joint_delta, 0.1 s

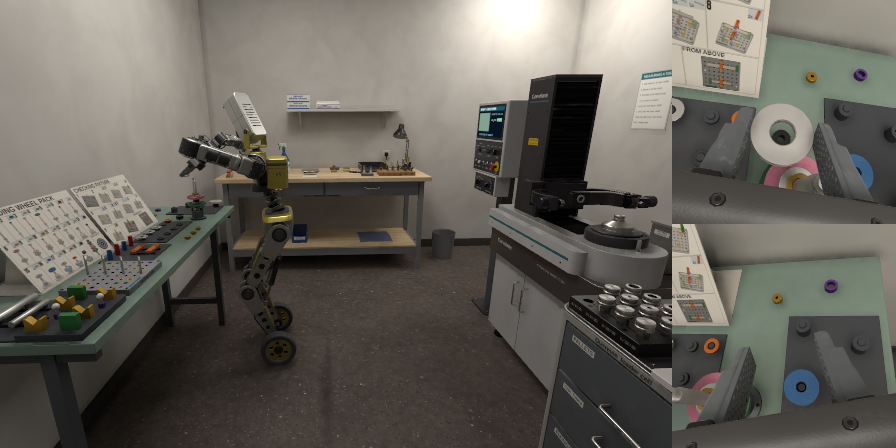R joints 127 66 -95 142 -104 79 72, 399 -194 263, 74 9 -67, 11 -99 -1, 51. L joints 112 21 -90 125 -118 87 95, 423 -7 231, 74 -16 -65, -21 -98 0, 51. Torso joints 407. Base. Camera -49 2057 501, -16 -95 -27, -99 17 0

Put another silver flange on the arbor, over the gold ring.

R469589496453495429337500 L512407515489524571593490 B500500500
